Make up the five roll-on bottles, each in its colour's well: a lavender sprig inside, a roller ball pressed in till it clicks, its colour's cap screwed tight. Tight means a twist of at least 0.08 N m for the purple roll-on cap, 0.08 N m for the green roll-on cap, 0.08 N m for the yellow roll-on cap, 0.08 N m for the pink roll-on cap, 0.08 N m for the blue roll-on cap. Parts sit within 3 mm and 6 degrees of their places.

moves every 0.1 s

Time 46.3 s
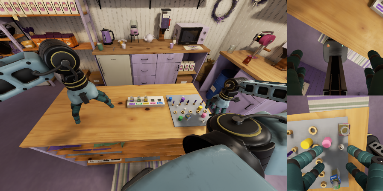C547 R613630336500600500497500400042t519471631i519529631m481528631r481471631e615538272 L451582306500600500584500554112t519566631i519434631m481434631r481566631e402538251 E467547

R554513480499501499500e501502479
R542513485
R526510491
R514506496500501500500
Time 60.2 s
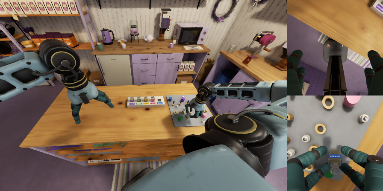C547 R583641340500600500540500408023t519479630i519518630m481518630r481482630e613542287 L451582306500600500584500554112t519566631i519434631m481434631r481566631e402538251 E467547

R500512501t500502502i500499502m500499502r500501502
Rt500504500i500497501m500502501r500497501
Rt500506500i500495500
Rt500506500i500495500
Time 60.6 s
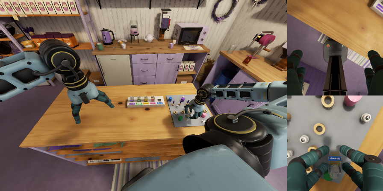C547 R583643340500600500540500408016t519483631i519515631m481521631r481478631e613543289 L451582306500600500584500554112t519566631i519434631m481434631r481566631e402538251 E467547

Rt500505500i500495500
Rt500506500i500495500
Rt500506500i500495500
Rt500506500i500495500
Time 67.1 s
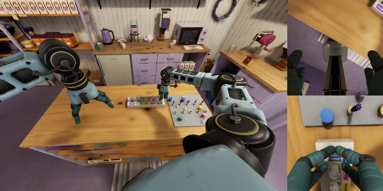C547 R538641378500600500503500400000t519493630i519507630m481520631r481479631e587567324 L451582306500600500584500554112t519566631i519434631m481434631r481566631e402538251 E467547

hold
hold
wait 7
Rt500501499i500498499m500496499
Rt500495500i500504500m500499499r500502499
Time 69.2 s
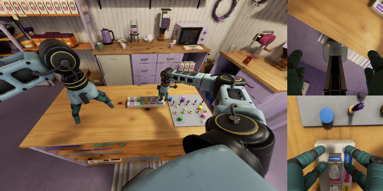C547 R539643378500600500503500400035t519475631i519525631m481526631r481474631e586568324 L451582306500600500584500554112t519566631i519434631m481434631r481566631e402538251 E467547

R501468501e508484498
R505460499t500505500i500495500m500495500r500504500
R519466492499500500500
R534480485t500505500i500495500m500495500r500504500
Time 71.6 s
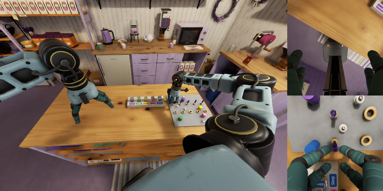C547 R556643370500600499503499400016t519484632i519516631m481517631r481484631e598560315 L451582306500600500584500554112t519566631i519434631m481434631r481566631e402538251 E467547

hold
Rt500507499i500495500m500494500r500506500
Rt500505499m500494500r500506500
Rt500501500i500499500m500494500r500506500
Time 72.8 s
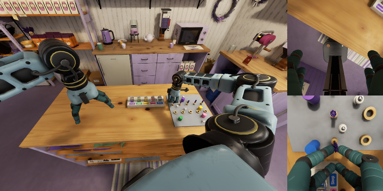C547 R556643369500600499503499400004t519492631i519512631m481507630r481494630e598560315 L451582306500600500584500554112t519566631i519434631m481434631r481566631e402538251 E467547

R487464503
R474455504
R456456505499500501500
R443462507
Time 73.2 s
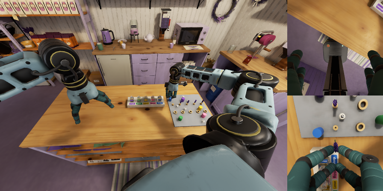C547 R547628370500600500502500400004t519491631i519512631m481507630r481494630e598559316 L451582306500600500584500554112t519566631i519434631m481434631r481566631e401538251 E467547

R433471508498500501500
R428478508
R425484508
R424488508499499500500e448508530
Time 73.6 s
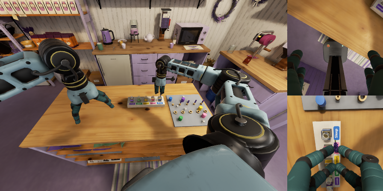C547 R525621372499600498503498400004t519491631i519512631m481507630r481494630e586563325 L451582306500600500584500554112t519566631i519434631m481434631r481566631e402538251 E467547

R423492508499499501500
R423494508499499501500
R423498508499500501500
R423500507499500501500
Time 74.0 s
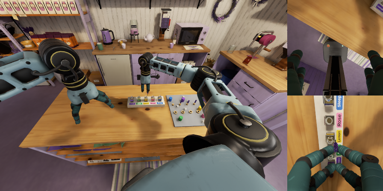C547 R504619374499600496503496400004t519491631i519512631m481507630r481494630e567566333 L451582306500600500584500554112t519566631i519434631m481434631r481566631e402538251 E467547

R424504507499500501500
R427507507
R438510506
R452512505500500501500
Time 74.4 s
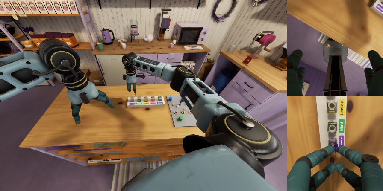C547 R479620376499600495503495400004t519491631i519512631m481507630r481494630e544566336 L451582306500600500584500554112t519566631i519434631m481434631r481566631e402538251 E467547

R471510504
R486507504500500501500
hold
hold
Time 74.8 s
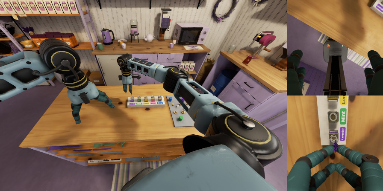C547 R474622376498600495503495400004t519491631i519512631m481507630r481494630e536567335 L451582306500600500584500554112t519566631i519434631m481434631r481566631e402538251 E467547

hold
hold
hold
hold
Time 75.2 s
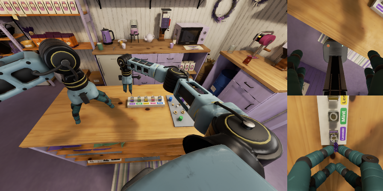C547 R474622376498600495503495400004t519491631i519512631m481507630r481494630e536567335 L451582306500600500584500554112t519566631i519434631m481434631r481566631e402538251 E467547

R500509502502500501500
R500516502505500502500
R500525502
R500529502
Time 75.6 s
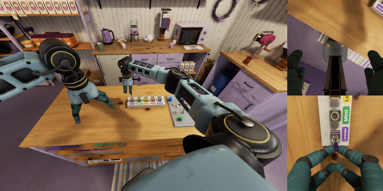C547 R473626377496600499503499400004t519491631i519512631m481507630r481494630e538568335 L451582306500600500584500554112t519566631i519434631m481434631r481566631e402538251 E467547

R500529502
R499526502
R500521502
R500516501
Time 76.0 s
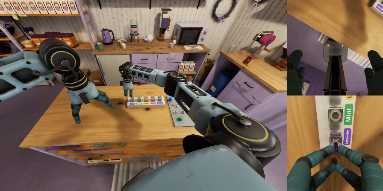C547 R473633377496600499503499400004t519491631i519512631m481507630r481494630e537571334 L451582306500600500584500554112t519566631i519434631m481434631r481566631e402538251 E467547

hold
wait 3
Rt500505498i500495498m500496498r500504498
Rt500502499i500498499m500499499r500501499
Rt500499500i500501500m500501500r500499500
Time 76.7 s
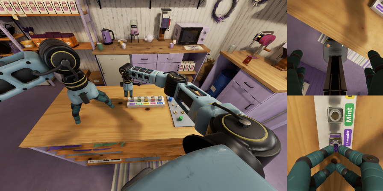C547 R473635376496600499503500400006t519491631i519513631m481507630r481494630e537572334 L451582306500600500584500554112t519566631i519434631m481434631r481566631e402538251 E467547

Rt500496500i500503500m500503500r500497500
Rt500496500i500503500m500504500r500496500
Rr500497500
Rt500498500i500499500m500503500r500496500
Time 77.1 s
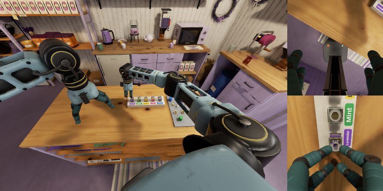C547 R473635377496600499503500400012t519487631i519516631m481511630r481490630e537572334 L451582306500600500584500554112t519566631i519434631m481434631r481566631e402538251 E467547

Ri500497500m500502501
hold
Rr500499501
Rm500501500
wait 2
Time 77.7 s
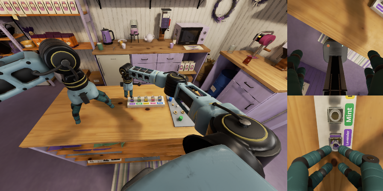C547 R473635377496600499503500400010t519486631i519513631m481513631r481487631e537572334 L451582306500600500584500554112t519566631i519434631m481434631r481566631e402538251 E467547

R505495502t500495500i500506500m500506500r500494500
R512488502
R529486500
R547488499
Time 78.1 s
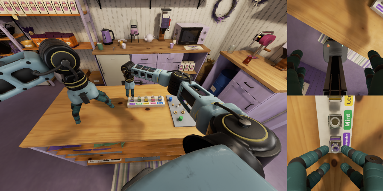C547 R478631376496600500503500400020t519482631i519518631m481518631r481482631e542571334 L451582306500600500584500554112t519566631i519434631m481434631r481566631e402538251 E467547

R562493498500499499500
R570497497
R574500497
R574502496499500499500
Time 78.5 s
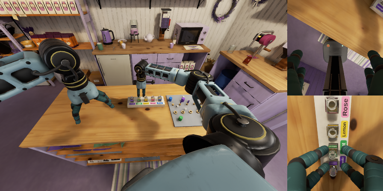C547 R499630375496600501504501400021t519481631i519519631m481519631r481481631e561570334 L451582306500600500584500554112t519566631i519434631m481434631r481566631e402538251 E467547

R575503496
R575504496
R575505496499500498500
R575507497
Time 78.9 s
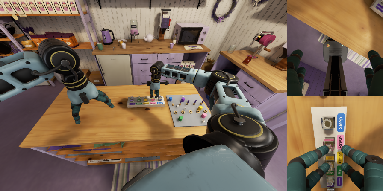C547 R522630374497600500504501400021t519481631i519519631m481519631r481481631e580567328 L451582306500600500584500554112t519566631i519434631m481434631r481566631e402538251 E467547

R574507497
R574508497
R574508497
R574509497500500499500
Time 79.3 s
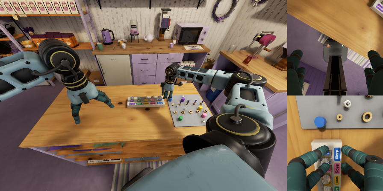C547 R542632372498600500504500400021t519481631i519519631m481519631r481481631e594562319 L451582306500600500584500554112t519566631i519434631m481434631r481566631e402538251 E467547

R572510497
R569512497500500498500
R557513498
R544513499
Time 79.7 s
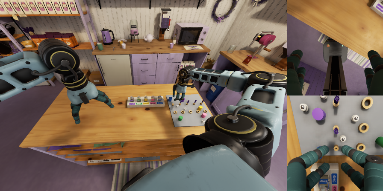C547 R565635371499600500504500400021t519481631i519519631m481519631r481481631e602556311 L451582306500600500584500554112t519566631i519434631m481434631r481566631e401538251 E467547

R527510500
hold
hold
hold
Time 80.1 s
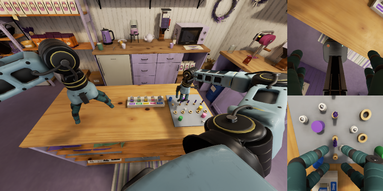C547 R570637370500600500504500400021t519481631i519519631m481519631r481481631e604555309 L451582306500600500584500554112t519566631i519434631m481434631r481566631e402538251 E467547

R501502502
hold
R501503502t500501500i500499500m500499500r500501500
R500510502t500505498i500494498m500494498r500506498
R499518502499501499500t500502500i500497500m500497500r500502500
R499521502t500503499i500495499m500496499r500505499
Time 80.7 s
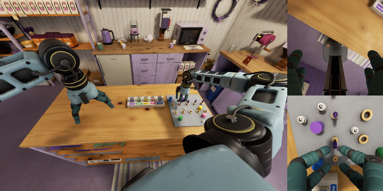C547 R570639370500600500503500400015t519484631i519515631m481515630r481484631e603556309 L451582306500600500584500554112t519566631i519434631m481434631r481566631e402538251 E467547

R499519502t500499501i500501501m500501501r500499501
R500513502
hold
R500505501i500501500r500499500
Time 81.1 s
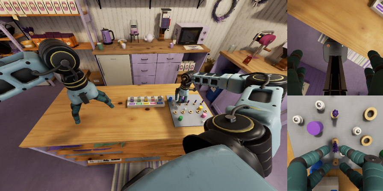C547 R570643370501600499503499400016t519483631i519516631m481516631r481484631e602557311 L451582306500600500584500554112t519566631i519434631m481434631r481566631e402538251 E467547

R500503501t500506500i500495500m500495500r500506500
Rr500506500
Rt500506500i500495500m500495500
Rt500506500i500495500m500495500r500506500
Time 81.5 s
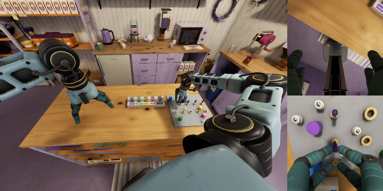C547 R570643370501600500503500400007t519489632i519512632m481511631r481489631e602557311 L451582306500600500584500554112t519566631i519434631m481434631r481566631e402538251 E467547

Rt500501500i500499500m500495500r500506500
Rt500500499m500495500r500506500
Rt500502499i500497499r500502500
Rt500507498i500492497m500495498r500505497
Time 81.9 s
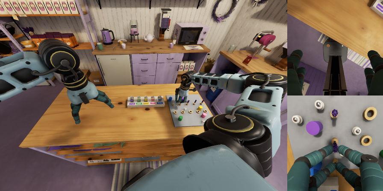C547 R570643370501600500503500400006t519490632i519512632m481508632r481494632e602557311 L451582306500600500584500554112t519566631i519434631m481434631r481566631e402538251 E467547

Rt500508497i500491496m500494496r500506496
Rt500507498
Ri500491496m500495497
Ri500491497
hold
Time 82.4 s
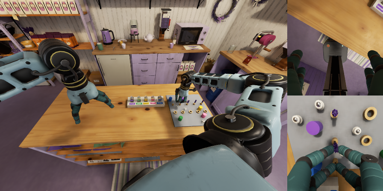C547 R570643370501600500503500400004t519492632i519512632m481507630r481494630e602557311 L451582306500600500584500554112t519566631i519434631m481434631r481566631e402538251 E467547

hold
R500491502
R498479502
R487464503500500501500
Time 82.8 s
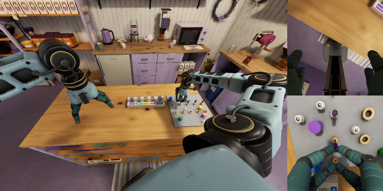C547 R570639370501600500503500400004t519492632i519512632m481507630r481494630e602557310 L451582306500600500584500554112t519566631i519434631m481434631r481566631e402538251 E467547

R473455504
R456456505499499501500
R442461507
R433471508498500501500
